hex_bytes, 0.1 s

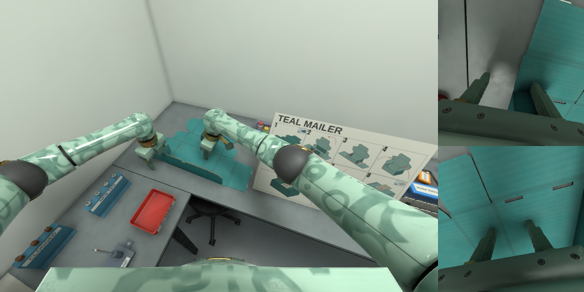R -44 549 425, -16 98 7, -43 0 -90, 56. L -263 544 378, 0 100 0, 40 0 92, 76. Base. Head 0 50. Camera 565, 0 76 64, 100 0 0

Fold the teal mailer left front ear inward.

8008008008008008007D178B82780280080080074E800800800800800
